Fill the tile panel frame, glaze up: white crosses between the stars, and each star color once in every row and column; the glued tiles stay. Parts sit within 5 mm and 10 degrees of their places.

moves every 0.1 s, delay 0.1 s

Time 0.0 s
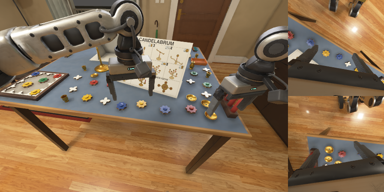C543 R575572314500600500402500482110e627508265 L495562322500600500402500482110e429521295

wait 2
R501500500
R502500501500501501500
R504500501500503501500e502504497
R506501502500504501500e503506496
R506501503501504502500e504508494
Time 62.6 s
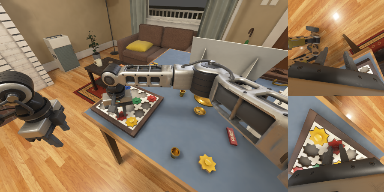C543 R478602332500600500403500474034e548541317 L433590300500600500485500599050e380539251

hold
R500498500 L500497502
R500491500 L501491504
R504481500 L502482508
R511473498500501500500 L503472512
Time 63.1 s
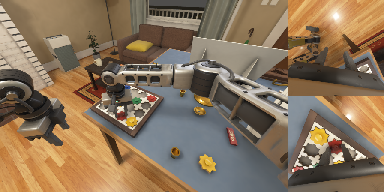C543 R478601332500600500403500474034e549540317 L434588300500600500485500599050e381538251

R522474496500502500500 L504463516
R536481494499503500500 L504458518
R545487493499503499500e545490500 L504457519e511477519
R548492493500503499500e525492500 L505459518e509467517
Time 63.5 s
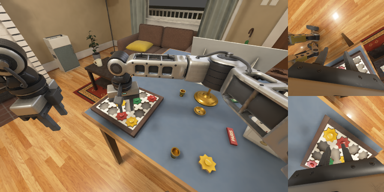C543 R488590331500600500403500477034e559536318 L435573307500600500485500599050e384533259

R547495492500503500500e546496493 L504464515e509465512
R546496492499503501500 L503471513e508471508
R540496494499503500500 L503478510e507480506
R531496495 L501485506e505487504
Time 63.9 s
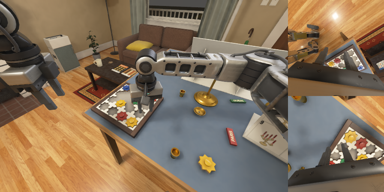C543 R508588327500600500402500482034e580534315 L437558314500600500485500599050e387520264

R523497496500501499500 L500492504e503492502
R516498497
R509500498500501500500
R503500500
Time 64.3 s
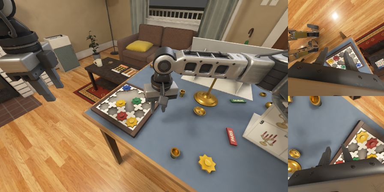C543 R519587326500600500401500484034e590533311 L437553316500600500485500599050e389516265

hold
R500500500
hold
B499500501
B496500503
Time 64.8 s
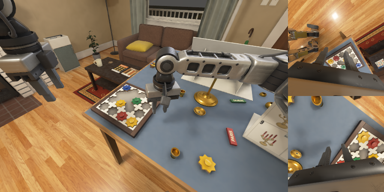C543 R520587325500600500401500484034e591533311 L437553316500600500485500599050e389516265

B493500505
B489500508
B486500511
B482500514
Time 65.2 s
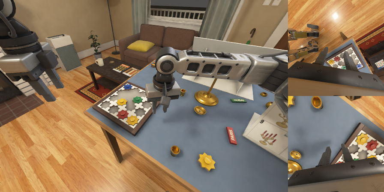C543 R520587325500600500401500484034e591533311 L437553316500600500485500599050e389516265

B478500517
B475499520
B472499523
L500500499 B469499525
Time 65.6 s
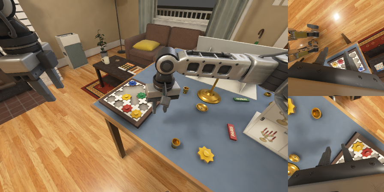C543 R520587325500600500401500484034e591533311 L437553316500600500485500599050e389516265

B465499528
B462499530
B459499533
R499500500 B456499535
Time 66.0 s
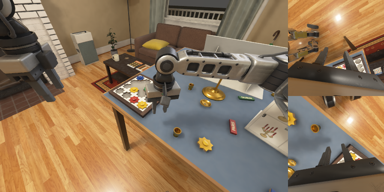C543 R520587325500600500401500484034e591533311 L437553316500600500485500599050e389516265

B453498537
B450498539
L500499500 B447498542
B445498544
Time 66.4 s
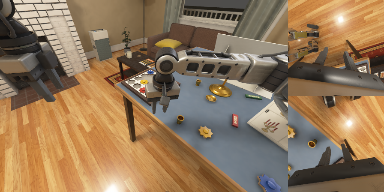C543 R520587325500600500401500484034e591533311 L437553316500600500485500599050e389516265

B443498546
B440497547
B438497549
B436497551
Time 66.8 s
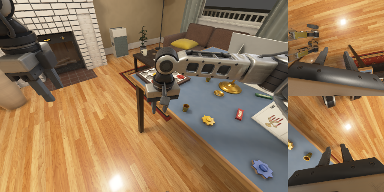C543 R520587325500600500401500484034e591533311 L437553316500600500485500599050e389516265

B435497552
B433497553
B431497555
B430496556
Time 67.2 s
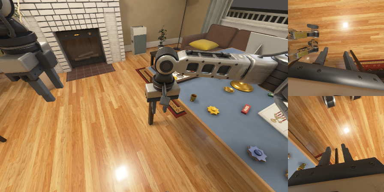C543 R520587325500600500401500484034e589533309 L437553316500600500485500599050e388516259

B429496557
B427496557
B426496558
L500500499 B426496559
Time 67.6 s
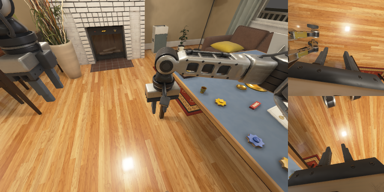C543 R520587325500600500401500484034e591533311 L437553316500600500485500599050e389516265

B426496559
B426496559
B425496560
B425496560
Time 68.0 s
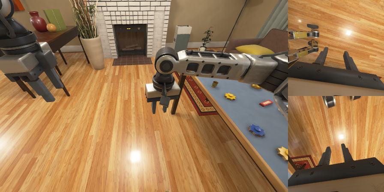C543 R520587326500600500401500484034e591533311 L437553315500600501485500599050e389516265

B425496559
B426496559
B427496559
B427496558
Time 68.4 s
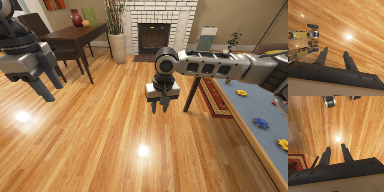C543 R520587326500600500401500484034e591533311 L437553315500600501485500599050e389516265

B428496557
B429496556
B430497555
B432497555
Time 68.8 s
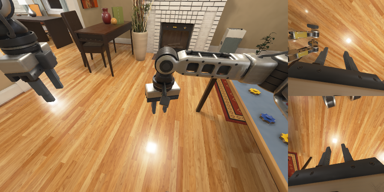C543 R520587326500600500401500484034e591533311 L437553316500600501485500599050e389516265

B433497554
B435497552
B437497550
B439497548
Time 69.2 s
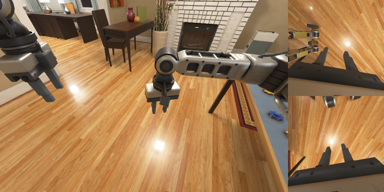C543 R520587326500600500401500484034e591533311 L437553316500600501485499599050e389516265

B441497546
B443498545
B446498543
B449498541
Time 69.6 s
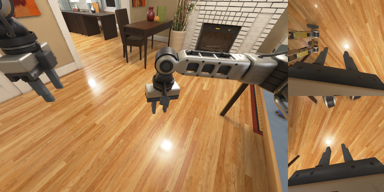C543 R520587326500600500401500484034e590533311 L437553315500600501485499599050e388516265

B451498539
B454499537
B457499534
L500500501 B460499532
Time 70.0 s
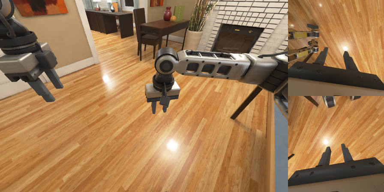C543 R520587326500600500401500484034e590533311 L437553316500600501485499599050e388516265

L501500501 B463499529
B466499527
B470499524
B473499522
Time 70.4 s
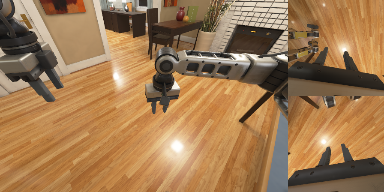C543 R520587326500600500401500484034e591533311 L437553316500600501485499599050e389516265

R501500501 B476500519
B480500516
L500500501 B484500513
B487500510
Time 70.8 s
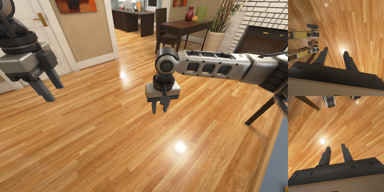C543 R520586326500600500401500484034e591533311 L437553316500600501485499599050e389516265

B490500507
B494500505
hold
hold
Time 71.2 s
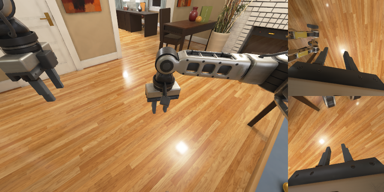C543 R520586326500600500401500484034e591533311 L437553316500600501485499599050e389516265

hold
hold
hold
B499500498
B496500492
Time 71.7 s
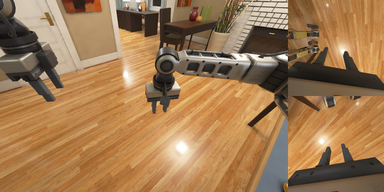C543 R520587326500600500401500484034e591533311 L437553316500600500485500599050e389516265

B491500483
B485500473
B480501465
L501500500 B476501457
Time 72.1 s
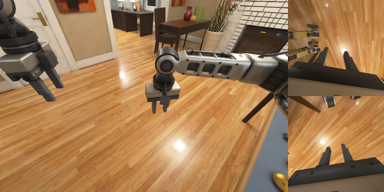C543 R520587326500600500401500484034e591533311 L437553316500600500485500599050e389516265

R501500500 B473501449
B469502442
L501499500 B465502437
R500499499 B463502432
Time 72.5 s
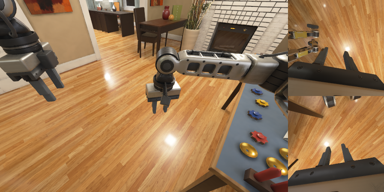C543 R520587326500600500401500484034e591533310 L437553316500600500485500599050e389516265

B461503427
B459503423
B457503421
B457503420
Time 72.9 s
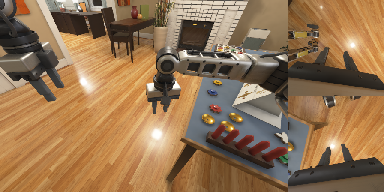C543 R520587326500600500401500484034e591533311 L437553316500600500485500599050e389516265

L500500500 B457503420
B457503421
B458503423
B460503426
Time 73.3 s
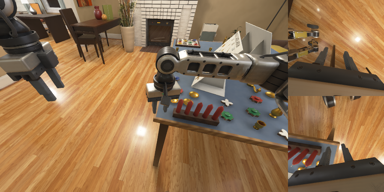C543 R520587326500600500401500484034e591533311 L437553316500600500485500599050e389516265

B462503430
B465502435
B468502440
B472502447
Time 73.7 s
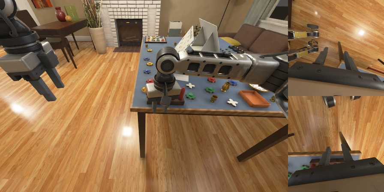C543 R520586326500600500401500484034e591533311 L437553316500600500485500599050e389516266

B475501454
L499501500 B479500462
B484500470
R499500500 L499500500 B489500479
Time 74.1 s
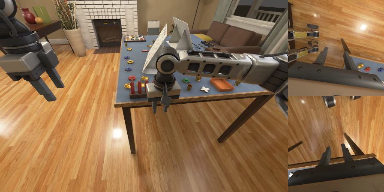C543 R520586326500600500401500484034e591533311 L437553316500600500485500599050e389516266

B494500488
L499500500 B499500495
R499501501 B505500492
R499501501 B512500482
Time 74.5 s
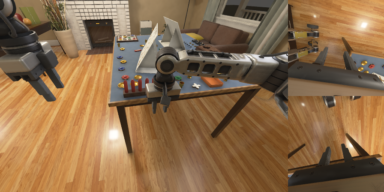C543 R520586326500600500401500484034e591533311 L437553316500600500485500599050e389516265

B519500469
B526499458
R501500500 B532498449
L501500501 B536498441
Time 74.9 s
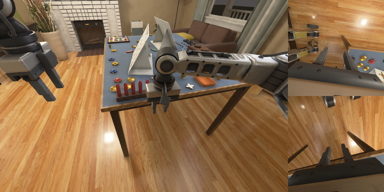C543 R520587326500600500401500484034e591533311 L437553316500600501485499599050e389516265

B540498434
B544497429
L501500501 B546497426
B547497424
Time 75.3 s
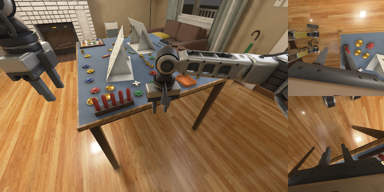C543 R520586326500600500401500484034e591533311 L437553316500600500485500599050e389516266

R501500500 B547497423
B546496425
B544496428
B541497433
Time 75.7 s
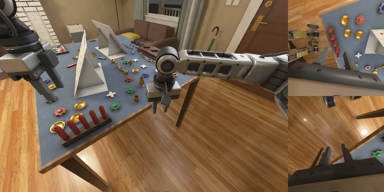C543 R520587326500600500401500484034e591533311 L438553316500600500485500599050e389516266

B537498440
L499500499 B533499448
B527499456
B520499466
